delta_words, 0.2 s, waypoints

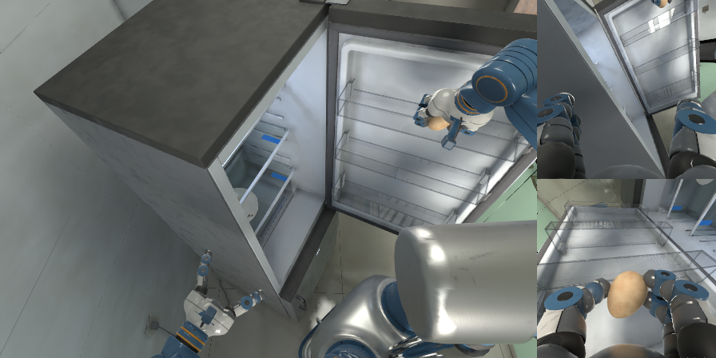R 302 508 464, -1 89 46, -86 -25 45, 36, tips 0 -30 115, 15 28 117, -15 30 117. L -182 635 180, 50 11 86, 78 36 -51, 115, tips 0 72 116, 15 -71 117, -15 -71 117. Camera 1168, -13 82 56, 99 15 0

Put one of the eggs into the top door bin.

R right 45 up 15 away 15 tipaway 1 cw 1 tipright 9 close 15t500505499i499497499m502495498 L right 0
